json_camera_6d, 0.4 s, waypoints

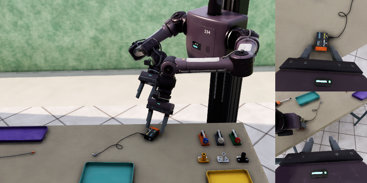R 30 27 1473, -38 90 -23, -85 -24 47, 54. L 76 158 1357, -25 97 5, -84 -24 49, 62. Camera 850, -4 -86 -50
{"right": {"position": [0.030, 0.027, 1.473], "rotation": [-0.371, -0.371, -0.851, -0.849, -0.236, 0.473], "gripper": 0.054}, "left": {"position": [0.076, 0.158, 1.357], "rotation": [-0.485, -0.079, -0.871, -0.839, -0.239, 0.489], "gripper": 0.062}}

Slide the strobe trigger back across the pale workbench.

{"right": {"position": [0.030, 0.027, 1.473], "rotation": [-0.371, -0.371, -0.851, -0.849, -0.236, 0.473], "gripper": 0.054}, "left": {"position": [0.075, 0.165, 1.359], "rotation": [-0.485, -0.082, -0.871, -0.838, -0.241, 0.490], "gripper": 0.062}}
